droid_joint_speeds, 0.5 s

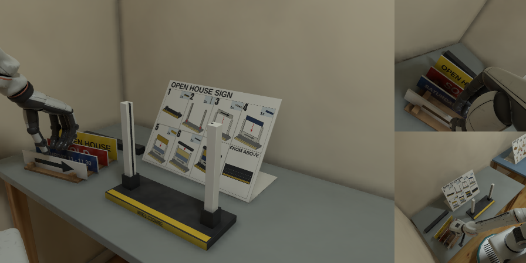R joints -67 -3 128 -54 36 60, 317 439 96, 1 0 -100, 85 52 1, 14, tips 21 49 177, 30 84 178, 6 84 178, -18 85 172, -39 88 155. Torso joints 353. Base. Camera 161 -524 467, 56 76 -34, 81 -59 2

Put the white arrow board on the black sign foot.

[0.02, 0.11, 0.06, -0.09, -0.15, 0.20, 0.90, 0.000, 0.000, 0.000, 0.000, 0.000, 0.000, 0.000, 0.000, 0.000, 0.000, 0.000, 0.000, 0.000, 0.000, 0.000, 0.000, 0.000, 0.000, 0.000]
